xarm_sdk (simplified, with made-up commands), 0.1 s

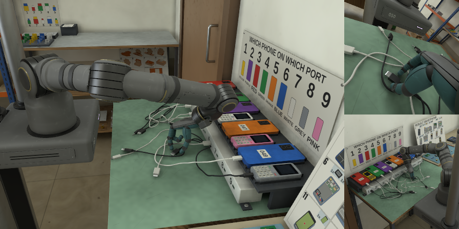R 423 -77 13, -18 -16 -97, -75 67 3, 13, tips 13 22 104, 13 57 106, 5 37 62. Base. Camera 297 -776 502, 14 88 -46, 99 -15 1
arm.set_servo_cartesian([422.8, -77.5, 12.9, 178.2, -14.1, -131.3])
arm.set_gripper_position(135)
arm.move_thumb(13.0, 21.6, 104.2)
arm.move_index(12.7, 57.4, 105.9)
arm.move_middle(5.5, 36.8, 62.1)
base.move(0.0, 0.0, 0.0)

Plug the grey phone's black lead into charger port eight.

arm.set_servo_cartesian([422.8, -77.7, 12.5, 178.2, -14.1, -131.3])
arm.set_gripper_position(118)
arm.move_thumb(12.5, 23.4, 104.3)
arm.move_index(12.7, 53.8, 105.4)
arm.move_middle(5.4, 36.8, 62.2)
base.move(0.2, 0.0, 0.0)
